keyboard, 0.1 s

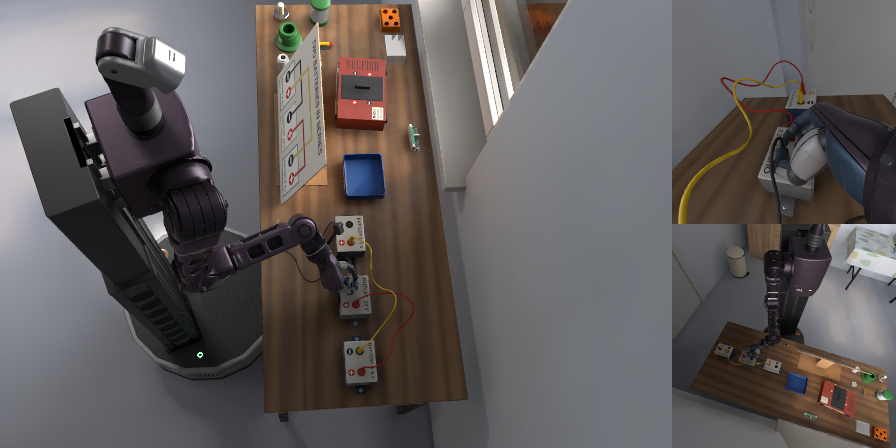R 148 1421 421, 76 65 -1, -2 1 -100, 0, tips 15 28 91, 16 43 92, 6 37 54, -8 34 48, -18 34 44. Base. Camera 1503, 6 92 38, 100 -7 0

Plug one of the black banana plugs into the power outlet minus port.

> f4 thumb 0 2 -1 index 0 -3 -2
